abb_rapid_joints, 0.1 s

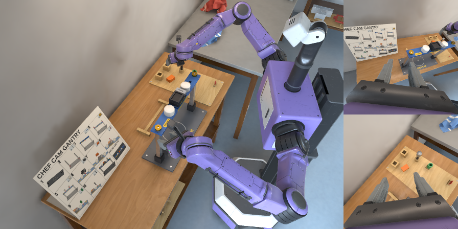R joints 134 39 43 100 55 102 83, 567 -328 210, 26 -54 -80, -90 -43 0, 69. L joints 136 75 72 95 102 83 -49, 546 318 406, 52 -57 -64, -74 -67 0, 42. Torso joints 687. Camera 488 899 1269, 5 -63 -78, -100 -9 1
T_ROB_R: MoveAbsJ [133.7,39.0,43.1,100.1,54.5,101.5,82.7], vmax, fine, tool0;
T_ROB_R: g_MoveTo 68.8;
T_ROB_L: MoveAbsJ [136.2,74.6,71.7,94.5,102.2,82.6,-49.4], vmax, fine, tool0;
T_ROB_L: g_MoveTo 42.5;
Set_torso [686.8];

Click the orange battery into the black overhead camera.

T_ROB_R: MoveAbsJ [131.5,47.3,36.4,107.2,41.4,89.0,85.5], vmax, fine, tool0;
